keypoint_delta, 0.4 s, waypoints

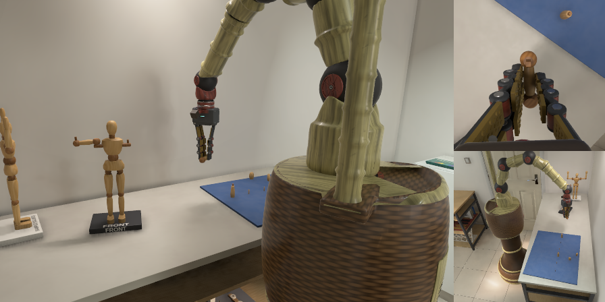R -71 323 1258, 1 100 1, 92 -1 -39, 15. Base. Camera 1341, 1 24 97, 100 -3 0

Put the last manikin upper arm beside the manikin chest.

R403429414519500499482500496 B500500500
